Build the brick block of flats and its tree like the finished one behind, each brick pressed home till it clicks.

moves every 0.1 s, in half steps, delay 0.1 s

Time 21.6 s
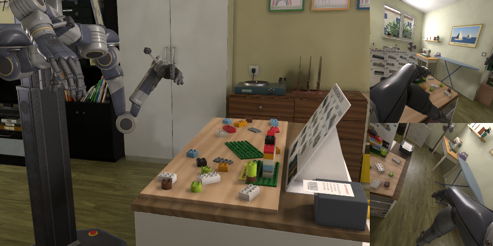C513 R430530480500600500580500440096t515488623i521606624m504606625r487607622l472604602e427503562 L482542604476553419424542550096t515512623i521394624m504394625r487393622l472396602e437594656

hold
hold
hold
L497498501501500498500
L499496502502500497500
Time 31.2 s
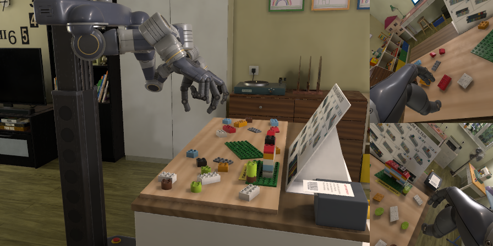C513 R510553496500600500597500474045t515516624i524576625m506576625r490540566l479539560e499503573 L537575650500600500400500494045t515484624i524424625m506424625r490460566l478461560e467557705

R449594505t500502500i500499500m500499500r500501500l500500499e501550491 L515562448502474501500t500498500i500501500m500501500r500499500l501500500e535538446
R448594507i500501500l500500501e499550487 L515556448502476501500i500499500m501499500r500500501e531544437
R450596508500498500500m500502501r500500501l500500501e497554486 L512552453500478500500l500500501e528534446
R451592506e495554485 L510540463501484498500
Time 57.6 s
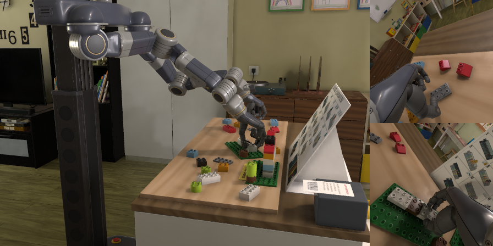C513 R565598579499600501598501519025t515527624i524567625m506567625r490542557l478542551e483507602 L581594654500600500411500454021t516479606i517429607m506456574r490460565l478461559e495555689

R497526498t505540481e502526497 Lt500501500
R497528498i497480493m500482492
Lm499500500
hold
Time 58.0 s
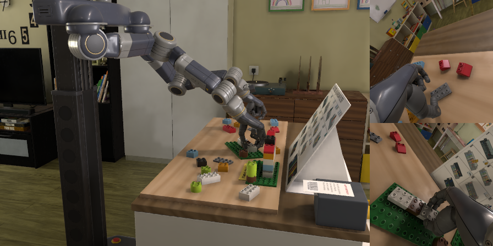C513 R565599579500600501598500519025t515526624i523566625m506566624r490543556l478542551e483508602 L581594654500600500411500454023t517479606i517427607m506456574r490460565l478461559e496555689

hold
R495514497t502522493i499490497m499491497
R495504497t500501500i500500501m500500501
R495502497t500499500i500501500m500501500
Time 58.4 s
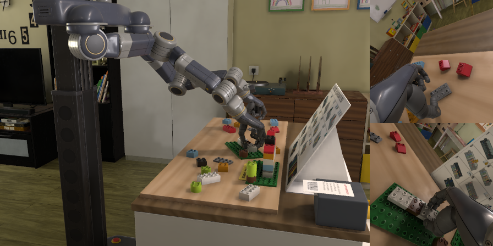C513 R565599579499600500598501519027t515524624i523566625m506566624r490543556l478542551e483508602 L581595654499600500411499454023t517480606i517427607m506456574r490460565l478461559e496555689

R495500497t500498500i500503500m500502500
R495492497t500497500i500504500m500503500
R495482497t500493500i500508500m500508500r500499502l500499501
R496468499t500494500i500506500m500509501r500500504l500500503
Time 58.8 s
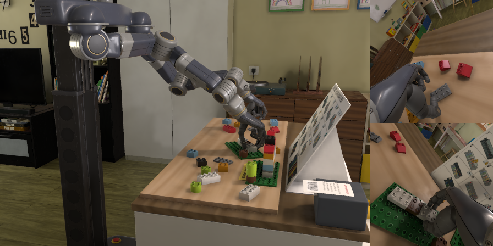C513 R564597579499600500598501519040t515519624i523573625m506573624r490542557l478541552e482507603 L581595654499600500411500454023t517479606i517427607m506456574r490460565l478461559e496556689

R497458501t500497500m500504501r500499504l501498505e499472504
R498464499i501501500r500497504l500499503e501470498
R498474499m500499500r500498504l501498503e501480498
Rr500499505l501499503e500498500
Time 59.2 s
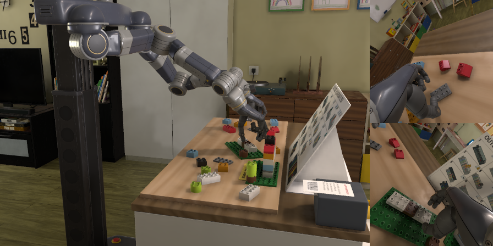C513 R564590579499600500598501519043t515517624i524575625m506575625r490540562l478540556e481501603 L581595654499600500411499454023t517480606i517427607m506456574r490460565l478461559e495555689

Rt500501500r500501503
R497500498r500500502l500500502
hold
Ri500501500
Rt500497501i499505501m500496498
Rt500488502i497515502m499481487
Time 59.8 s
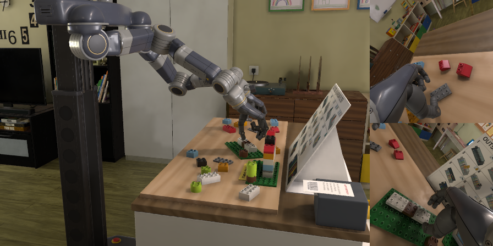C513 R564590579499600500598501519043t515518624i524576625m506575625r490540566l479539559e481501604 L581595654499600500411500454023t517480606i517427607m506456574r490460565l478461559e495555689

Rt500478501i495523500m499473471
Rt500476498i494523497m500476457
Rt500483497i494514497m501488469
Rt501491498
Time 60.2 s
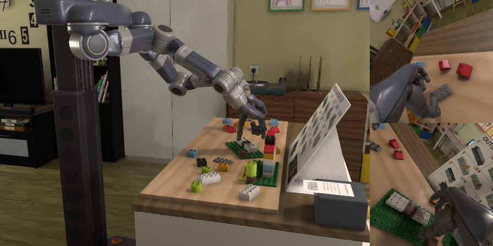C513 R564590579499600500598501519068t514491624i517604624m506544581r490540566l479539559e481501604 L581595654499600500411500454023t517480606i517427607m506456574r490460565l478461559e495555689

Rm501499494
Rm500500495
R497498498t500508501i500496501
R492498495500498500500t500516501i500489502
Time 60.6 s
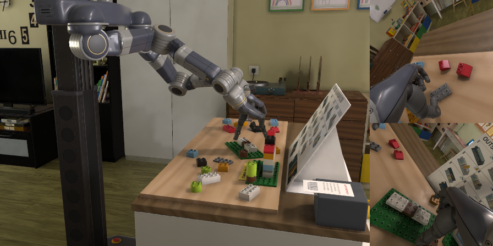C513 R564590579499600500598501519069t515490623i515604624m506543574r490540566l479539559e481501604 L581595654499600500411500454023t517480606i517427607m506456574r490460565l478461559e495555689

R486500489500492500500t500515498i500487501
R475502479500484500500t500512493i500487495
R467504469501478498500t500512485i500489489
R462506463501474498500t500510485i501488483e516504482
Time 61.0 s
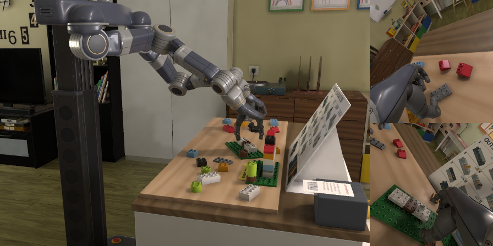C513 R561590576499600500596501528042t516508619i515587622m506543574r490540566l479539559e482502603 L581595654499600500411499454023t517480606i517427607m506456574r490460565l478461559e495555689

R457506460500472500500t501510490i501490488e519502479
R455506459500470500500t500504496
R455506459500470500500t500504499i500497499
R457506460500470500500t500501499i500498499
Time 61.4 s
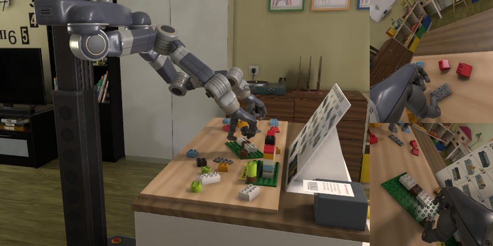C513 R552592567499600500588501548026t516518607i516575608m506543574r490540566l479539559e486503599 L581595654499600500411499454023t517480606i517427607m506456574r490460565l478461559e496556689

R457506460500470500500t500506499i501494498m500500498r500500499l500500499e525510469
R455508459500468500500t500501500i500498500m501500500r500500501l501500500
R457506460500470500500t501505499i501494499m500500499r500500499l500500499
R460506462500472500500t501498500i500502501m500500501r500500501l500500501
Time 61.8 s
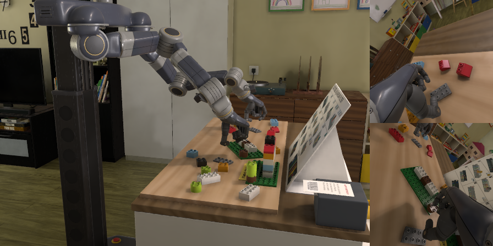C513 R543593559500600500574500567020t516522606i517571607m506543573r490540566l479539559e490506593 L581595654499600500411500454023t517480606i517427607m506456574r490460565l478461559e496556689

R464504467500476500500
R475504476502484501500
R485502486500490500500
R493500493
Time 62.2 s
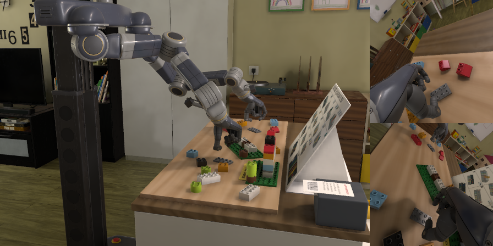C513 R537594552500600500563500578023t517521606i517573608m506543574r490540566l478539560e492509589 L581595654499600500411500454023t517480606i517427607m506456574r490460565l478461559e496556689

hold
hold
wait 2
R497500501
R499500502
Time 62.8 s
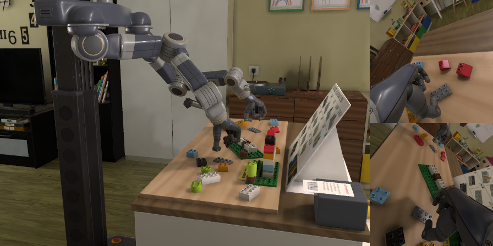C513 R536595552500600499562500578023t517520606i517573608m506543574r490540566l478539560e492509589 L581595654499600500411500454023t517480606i517427607m506456574r490460565l478461559e496556689

hold
hold
hold
R495516497503500499500
R495534497e508520481
